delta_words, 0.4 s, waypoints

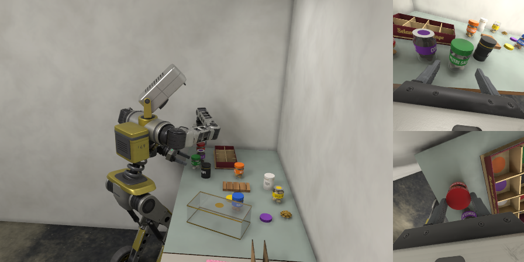R 45 847 2047, 0 100 0, 99 0 -15, 55. L -44 888 1855, 92 34 -17, -18 0 -98, 84. Base. Camera 938, 1 35 94, 100 -2 0

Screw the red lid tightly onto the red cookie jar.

R down 5 cw 51 close 10 L away 1 tipaway 0 B500500500
